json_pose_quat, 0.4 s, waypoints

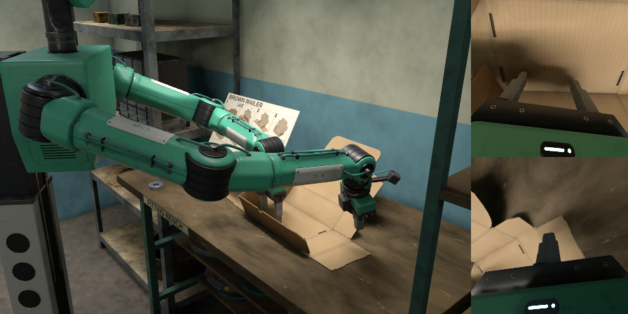R 821 -228 89, 21 26 -94, 14 -96 -23, 0. L 618 -28 29, 4 2 -100, 34 -94 0, 80. Base. Camera 431 -1245 669, 6 94 -35, 100 -7 -1
{"right": {"position": [0.821, -0.228, 0.089], "rotation": [0.123, -0.984, -0.056, -0.112], "gripper": 0.000}, "left": {"position": [0.618, -0.028, 0.029], "rotation": [0.004, -0.985, -0.172, -0.023], "gripper": 0.080}, "base": [0.000, 0.000, 0.000]}

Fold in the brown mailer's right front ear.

{"right": {"position": [0.820, -0.230, 0.089]}, "left": {"position": [0.605, -0.051, 0.024], "rotation": [0.007, -0.972, -0.232, -0.022]}}
